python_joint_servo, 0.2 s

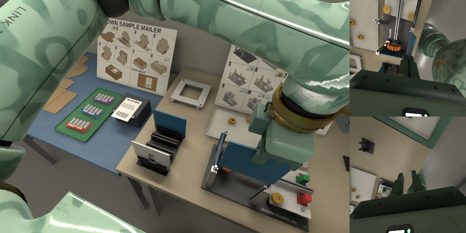R joints 127 87 -114 112 -125 117 -143, 377 -459 1060, 0 0 -100, -78 -62 0, 22. L joints 116 3 -95 105 137 -97 40, 335 -59 1088, 1 0 -100, -100 -1 -1, 4. Torso joints 350. Base. Camera 133 30 1382, 59 26 -76, 39 -92 0
right.servo_j([2.211, 1.513, -1.995, 1.948, -2.190, 2.042, -2.496])
right.gripper.move(0.022)
left.servo_j([2.023, 0.050, -1.664, 1.837, 2.391, -1.698, 0.707])
left.gripper.move(0.004)
torso.move(0.350)
base.move(0.000, 0.000, 0.000)

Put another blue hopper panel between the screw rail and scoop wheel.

left.servo_j([2.017, 0.049, -1.667, 1.836, 2.391, -1.697, 0.706])
left.gripper.move(0.000)
